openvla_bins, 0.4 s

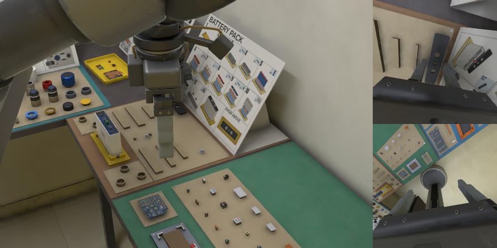R -34 2 740, 1 83 55, 10 55 -83, 110. L -40 -81 1648, 1 83 55, 89 -26 37, 42. Base. Camera 868, -1 -83 -55

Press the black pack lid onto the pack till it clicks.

128 128 128 128 128 128 255 128 130 129 127 128 128 97 128 128 128
